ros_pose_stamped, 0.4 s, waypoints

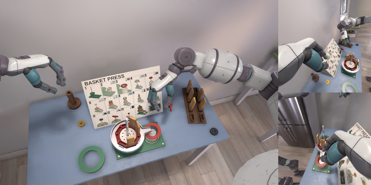R 572 -88 254, -52 18 -83, 30 95 2, 17, tips 22 39 153, 30 77 154, 6 77 154. L 737 294 463, -26 -24 -94, -50 86 -8, 16, tips 22 -40 153, 30 -76 155, 6 -76 154. Base. Camera 248 231 1018, 48 -28 -83, -48 -88 3
right_pose: {position: {x: 0.5721, y: -0.0881, z: 0.2543}, orientation: {x: -0.142, y: -0.946, z: -0.055, w: 0.286}}
right_gripper: {position: 0.0173}
right_thumb: {thumb_x: 0.0218, thumb_y: 0.0392, thumb_z: 0.1527}
right_index: {index_x: 0.0298, index_y: 0.0767, index_z: 0.1544}
right_middle: {middle_x: 0.0062, middle_y: 0.0770, middle_z: 0.1543}
left_pose: {position: {x: 0.7368, y: 0.2935, z: 0.4628}, orientation: {x: 0.251, y: -0.951, z: 0.084, w: 0.158}}
left_gripper: {position: 0.0162}
left_thumb: {thumb_x: 0.0217, thumb_y: -0.0398, thumb_z: 0.1533}
left_index: {index_x: 0.0302, index_y: -0.0764, index_z: 0.1545}
left_middle: {middle_x: 0.0062, middle_y: -0.0764, middle_z: 0.1543}
base: {forward: 0.0000, left: 0.0000, turn_left: 0.000}

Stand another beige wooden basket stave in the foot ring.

right_pose: {position: {x: 0.5790, y: -0.2291, z: 0.2151}, orientation: {x: -0.189, y: -0.937, z: -0.065, w: 0.288}}
right_gripper: {position: 0.0174}
right_thumb: {thumb_x: 0.0219, thumb_y: 0.0390, thumb_z: 0.1527}
right_index: {index_x: 0.0298, index_y: 0.0762, index_z: 0.1545}
right_middle: {middle_x: 0.0062, middle_y: 0.0764, middle_z: 0.1542}
left_pose: {position: {x: 0.7370, y: 0.2936, z: 0.4630}, orientation: {x: 0.251, y: -0.951, z: 0.084, w: 0.158}}
left_gripper: {position: 0.0167}
left_thumb: {thumb_x: 0.0218, thumb_y: -0.0396, thumb_z: 0.1534}
left_index: {index_x: 0.0302, index_y: -0.0772, index_z: 0.1546}
left_middle: {middle_x: 0.0063, middle_y: -0.0768, middle_z: 0.1543}
